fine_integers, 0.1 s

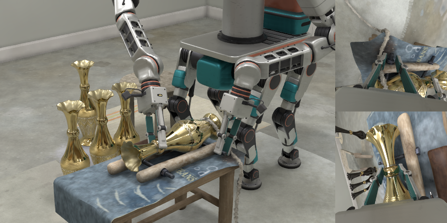R 652 210 370, 33 55 -77, -3 -81 -59, 49. L 456 309 327, 39 0 -92, 92 1 39, 30. Camera 1667 1411 1152, -61 -69 -39, -75 66 0
65167,21027,37001,-24848,1763,-4124,4942,45579,30890,32729,19948,20073,4068,3010

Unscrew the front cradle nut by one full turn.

65140,21029,36990,-24853,1754,-4118,3577,45579,30892,32644,19974,20095,4044,1005
